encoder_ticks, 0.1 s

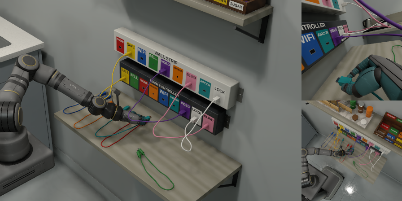R joints -49 77 -65 112 10 -14 140, 585 -162 66, 86 -5 -51, -6 -100 0, 6, tips 13 25 104, 14 50 106, 5 37 54. Torso joints 574. Base. Camera -462 -1205 1139, 60 58 -55, 71 -70 3
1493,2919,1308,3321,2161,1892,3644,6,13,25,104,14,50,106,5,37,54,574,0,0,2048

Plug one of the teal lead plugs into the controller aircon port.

1586,2720,1311,3302,1990,1918,3550,0,14,31,103,14,44,104,5,37,54,574,0,0,2048
